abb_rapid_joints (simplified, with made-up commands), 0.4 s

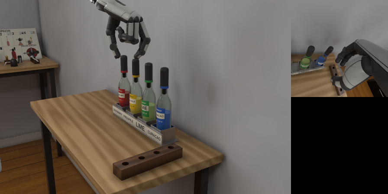R joints 16 0 93 -36 62 17, 610 -203 337, 1 -1 -100, 74 -68 1, 48, tips 22 32 177, 34 101 178, 9 101 178, -14 57 94, -30 55 85. Torso joints 519. Base. Camera 91 -1099 507, 53 80 -30, 83 -55 -1
MoveAbsJ [16.3,0.1,93.4,-36.3,62.3,16.6], v10, fine, tool0;
g_MoveTo 48.2;
Set_thumb [21.7,31.5,176.6];
Set_index [34.1,101.0,178.0];
Set_middle [9.1,101.1,178.0];
Set_ring [-13.8,57.0,93.8];
Set_little [-29.9,55.4,84.6];
Set_torso [518.5];
Set_base [0.0,0.0,0.0];

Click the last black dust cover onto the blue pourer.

MoveAbsJ [16.2,-2.5,95.4,-36.5,63.9,15.5], v60, fine, tool0;
g_MoveTo 47.7;
Set_thumb [21.9,32.0,176.6];
Set_ring [-13.9,57.1,94.1];
Set_little [-29.5,55.4,84.6];
Set_base [0.0,0.2,0.0];
